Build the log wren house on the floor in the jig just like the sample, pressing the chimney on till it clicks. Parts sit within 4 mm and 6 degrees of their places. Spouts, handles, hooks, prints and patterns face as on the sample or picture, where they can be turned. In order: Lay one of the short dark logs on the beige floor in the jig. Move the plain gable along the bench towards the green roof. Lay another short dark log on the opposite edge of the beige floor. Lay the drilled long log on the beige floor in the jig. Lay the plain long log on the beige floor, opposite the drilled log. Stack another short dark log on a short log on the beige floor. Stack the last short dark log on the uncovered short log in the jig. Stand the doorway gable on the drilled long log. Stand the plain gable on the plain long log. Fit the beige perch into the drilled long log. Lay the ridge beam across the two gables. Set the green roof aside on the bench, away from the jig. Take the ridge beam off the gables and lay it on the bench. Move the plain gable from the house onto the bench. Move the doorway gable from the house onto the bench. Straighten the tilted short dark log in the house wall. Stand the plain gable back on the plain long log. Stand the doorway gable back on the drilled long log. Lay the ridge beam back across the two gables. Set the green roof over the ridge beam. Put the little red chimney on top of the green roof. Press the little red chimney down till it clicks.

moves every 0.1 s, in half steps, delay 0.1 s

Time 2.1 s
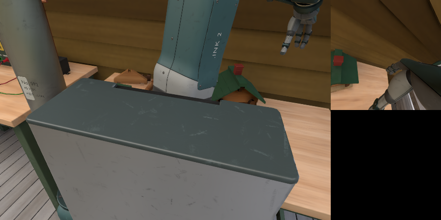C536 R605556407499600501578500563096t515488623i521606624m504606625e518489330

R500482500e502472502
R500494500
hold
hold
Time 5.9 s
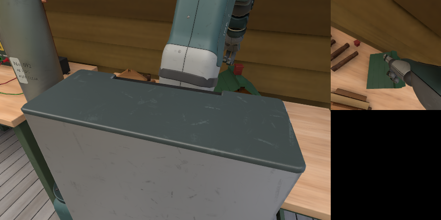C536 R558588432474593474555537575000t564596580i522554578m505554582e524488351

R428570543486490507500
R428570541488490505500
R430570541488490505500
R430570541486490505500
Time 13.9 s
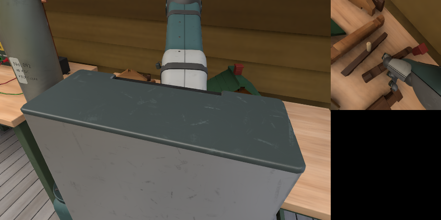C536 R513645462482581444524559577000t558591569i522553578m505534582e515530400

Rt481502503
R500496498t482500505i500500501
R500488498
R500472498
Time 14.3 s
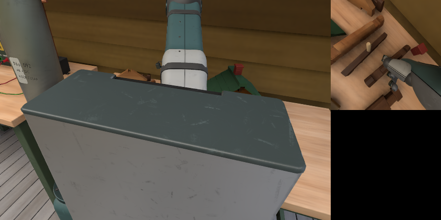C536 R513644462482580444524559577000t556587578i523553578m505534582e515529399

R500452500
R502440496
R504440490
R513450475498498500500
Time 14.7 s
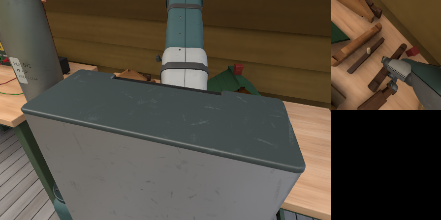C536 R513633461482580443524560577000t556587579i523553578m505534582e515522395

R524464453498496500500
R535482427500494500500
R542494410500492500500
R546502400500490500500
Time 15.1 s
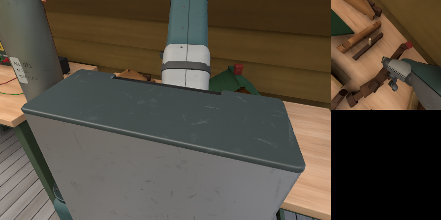C536 R520628448484580443521560577000t556586579i523553578m505534582e518512387

R549504398498490500500
R551506396498492500500
R549506398500492500500
R549504398500490500500
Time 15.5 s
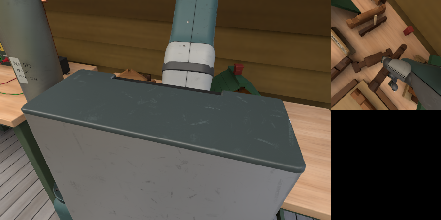C536 R529629429487580442517560578000t556586579i523553578m505534582e521505380

R549504398498490500500
R549504398498492500500
R548504400500492500500
R549504398500490500500
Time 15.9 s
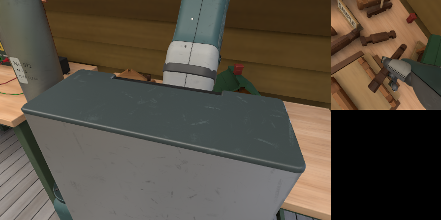C536 R539630407491580441512560579000t556586579i523553578m505534582e526498370

R549506398498490500500
R546508400498492500500
R544510406500492500500
R537510422500492500500
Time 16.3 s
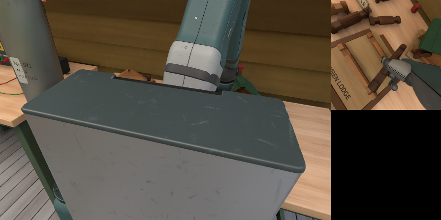C536 R549632386495580440507560580000t556586579i523553578m505534582e532494361

R528508445
R517506471498496500500
R507504488
hold
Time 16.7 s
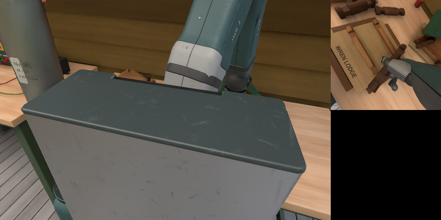C536 R554634376497580440504560580000t556587579i523553578m505534582e536493356

R500500500500500500500
hold
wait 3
R494500502500508500500
R490500502500516500500
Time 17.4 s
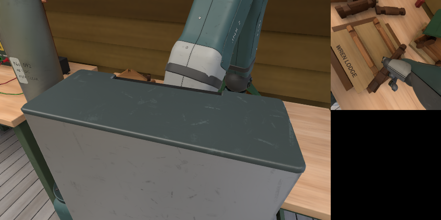C536 R554634376497580440504560580000t556587579i523553579m505534582e536494356

R486500501500520500500
R486498501500522500500
R486498501500522500500
R486500501500520500500
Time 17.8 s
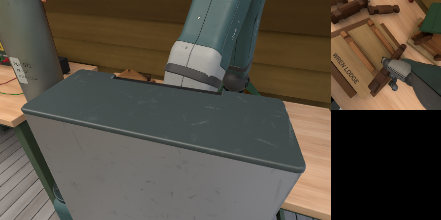C536 R551633376488580441516560578000t556586579i523553579m505534582e535493356

R486500501500520500500
R486500503500518500500
R492500502502512500500
hold
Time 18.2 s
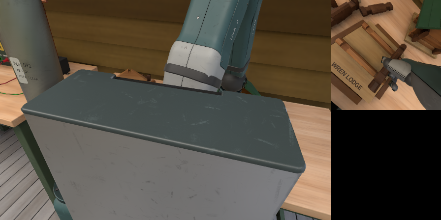C536 R547634377480580443527560575000t556586579i523553579m505534582e534493356

R500510500
R500520500500500500500
R500524500
R500522500
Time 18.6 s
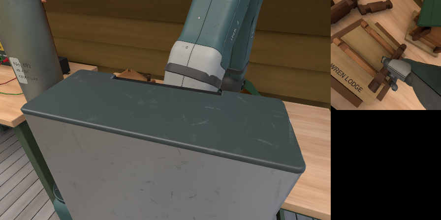C536 R547637377480580444527560575000t556586579i523553579m505534582e536495359

R500518498500504500500
R500514498500508500500
hold
hold
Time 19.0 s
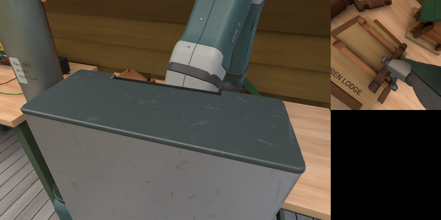C536 R547640377478580445530560574000t556586580i523553579m505534582e538496361

hold
hold
Rt508494506
Rt523477514
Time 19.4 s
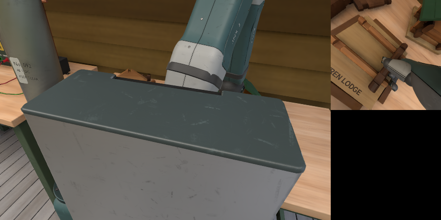C536 R547640377478580445530560574000t556586580i523553579m505534582e538496361

Rt525472514
Rt519477509
R498500500t500499502
R498500500500500500500t492509498
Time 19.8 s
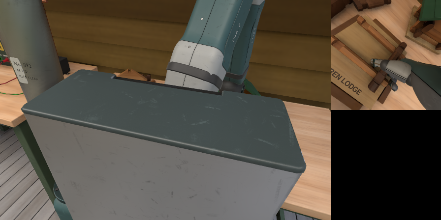C536 R547640377477580445530560574000t582559595i522553579m505534582e538496361

Rt490511498
hold
Rt497503499
hold
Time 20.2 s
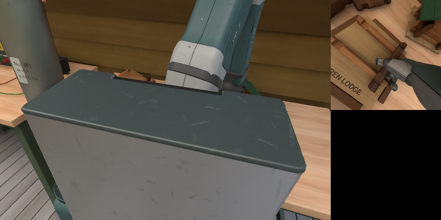C536 R547640377477580445531560574000t571572592i522553579m505534582e538496361

hold
R500486500
R502470498
R502448498
R502434498
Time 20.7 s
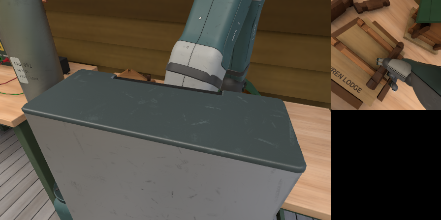C536 R548634377477580445531560574000t571572592i522553579m505534582e534493356

R502438498t501501498
R500456498
R500478500t500500498
hold
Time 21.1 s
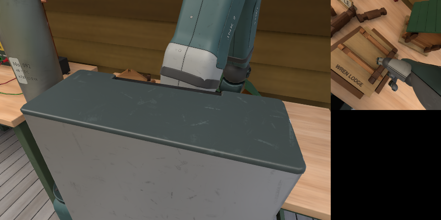C536 R548624376478580445530560574000t571573590i522553579m505534582e528488347

Rt500500499
R500500500
hold
Rt501500499 B500500497
B500500491
Rt501500498 B500500483
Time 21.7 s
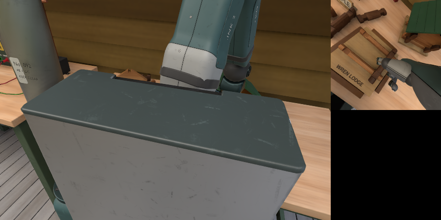C536 R548624376477580445531560574000t572573588i522553579m505534582e529488347

Rt501501498 B500500475
Rt501501498 B500500469
B500500463
B500500457
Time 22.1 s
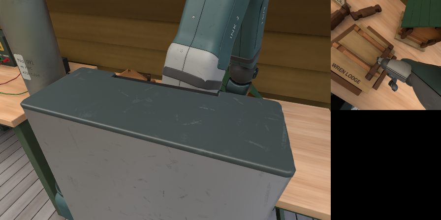C536 R552624373474580446535560572000t573574586i522553579m505534582e531488346

B500500450
R502500500 B500500444
B500500439
B500500434
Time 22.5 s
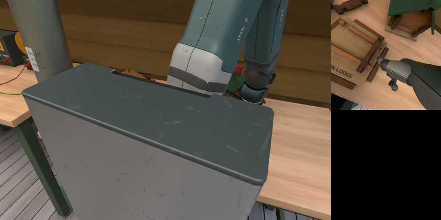C536 R561624366467580450545560566000t573574586i522553579m505534582e536488342

R500500498 B500500430
B500500425
B500500422
B500500419
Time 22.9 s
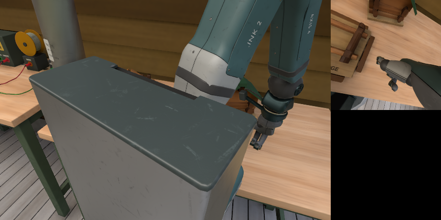C536 R571624354457580458557560556000t573574586i522553579m505534582e542488335

B500500416
B500500414
B500500412
B500500412
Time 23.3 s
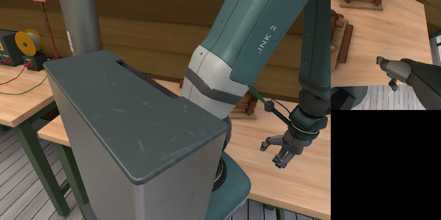C536 R580624337449580469569560541000t573574586i522553579m505534582e547488326

B500500411
B500500411
B500500412
B500500413
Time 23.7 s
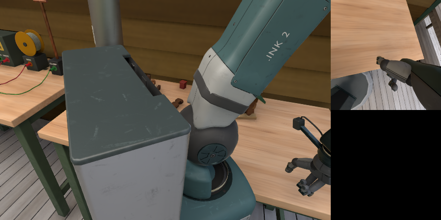C536 R585624318442580483577560522000t573574586i522553579m505534582e550488315

B500500415
B500500417
B500500421
B500500424
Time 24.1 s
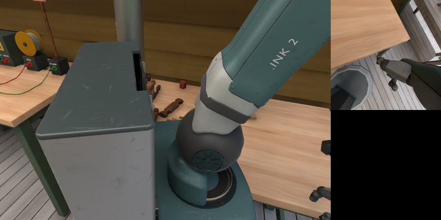C536 R584624298440580498580560502000t573574586i522553579m505534582e550488304

B500500428
B500500432
B500500437
B500500442
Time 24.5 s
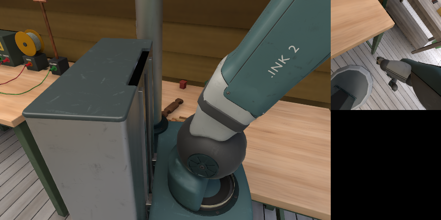C536 R580624280441580512578560484000t573574586i522553579m505534582e547488293

B500500449
B500500454
B500500461
B500500467
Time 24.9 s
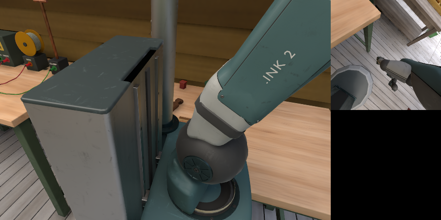C536 R575624270444580520575560472000t573574586i522553579m505534582e545488288

B500500474
R502500502 B500500480
B500500487
hold
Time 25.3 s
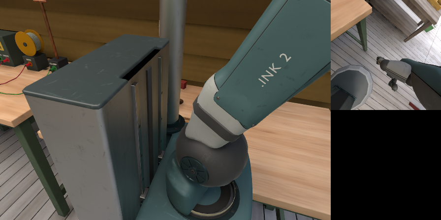C536 R572624265445580524573560467000t573574586i522553579m505534582e544488285

B495500499
B485500501
B472500501
B461500501
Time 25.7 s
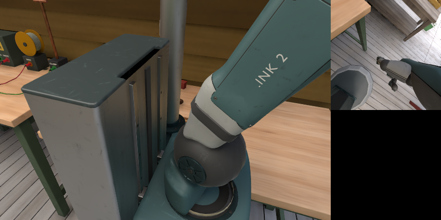C536 R569624266445580525573560467000t573574586i522553579m505534582e538488287

B451500501
B443500501
B437500501
B433500501
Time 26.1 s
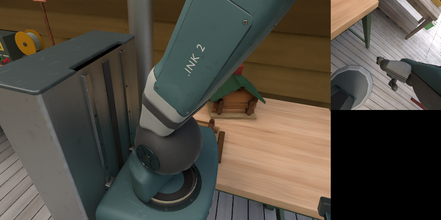C536 R552624272445580525573560467000t573574586i522553579m505534582e523488293

B431500501
B431500501
B434500501
B440500501
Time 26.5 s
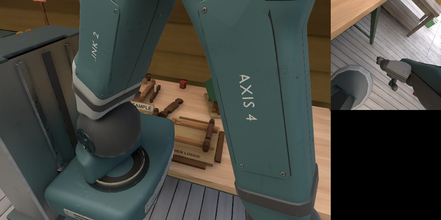C536 R521624283445580524573560467000t573574586i522553579m505534582e490488304

B447500501
B456500501
B466500501
B478500500
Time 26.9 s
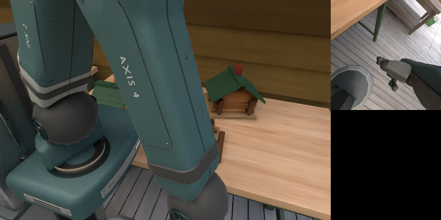C536 R503624289445580524573560467000t573574586i522553579m505534582e475488309

B490500501
B498500508
B501500522
B501500540
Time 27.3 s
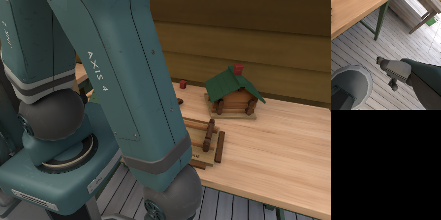C536 R498624291445580524573560468000t573574586i522553579m505534582e470488312

B500500556
R500500502 B500500566
B500500570
B500500569
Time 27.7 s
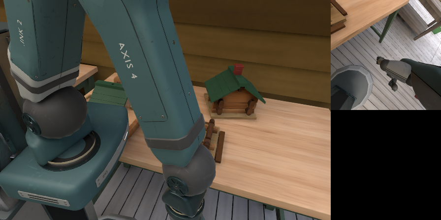C536 R505624303442580514578560481000t573574586i522553579m505534582e474488319

B500500564
B500500553
B500500538
B500500520
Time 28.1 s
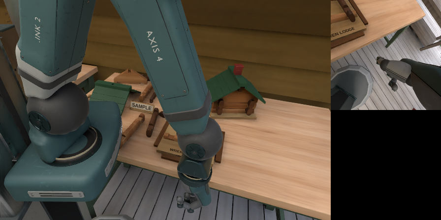C536 R509624316440580504580560494000t573574586i522553579m505534582e476488326

hold
R500500498 B500500501
B500500502
B500500504
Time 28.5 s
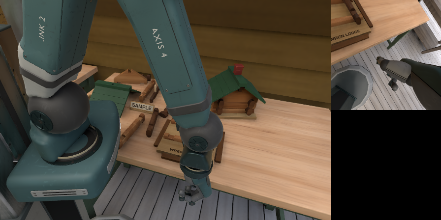C536 R510624318440580503580560496000t573574586i522553579m505534582e476488327

B500500506
B500500508
B500500510
B500500511
